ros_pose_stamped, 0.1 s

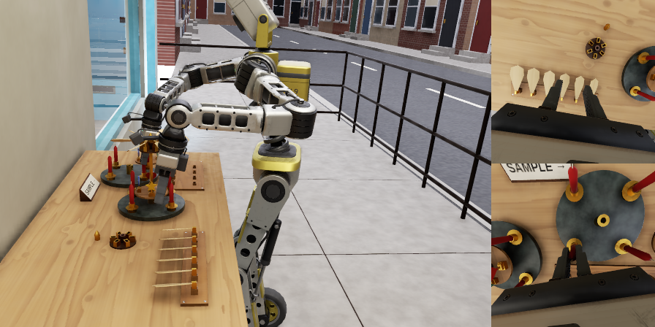R 429 123 91, 19 9 -98, 44 -90 0, 12. L 223 581 172, 21 4 -98, 18 -98 -1, 40. Base. Camera -89 1555 610, 10 -94 -33, -99 -13 5
right_pose: {position: {x: 0.4290, y: 0.1230, z: 0.0913}, orientation: {x: -0.969, y: -0.225, z: -0.104, w: 0.023}}
right_gripper: {position: 0.0119}
left_pose: {position: {x: 0.2227, y: 0.5807, z: 0.1718}, orientation: {x: -0.990, y: -0.091, z: -0.105, w: 0.013}}
left_gripper: {position: 0.0401}
base: {forward: 0.0000, left: 0.0000, turn_left: 0.000}

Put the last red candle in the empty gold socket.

right_pose: {position: {x: 0.4294, y: 0.1221, z: 0.0843}, orientation: {x: -0.969, y: -0.224, z: -0.104, w: 0.022}}
right_gripper: {position: 0.0082}
left_pose: {position: {x: 0.2228, y: 0.5806, z: 0.1717}, orientation: {x: -0.990, y: -0.091, z: -0.105, w: 0.013}}
base: {forward: -0.0001, left: 0.0000, turn_left: 0.000}
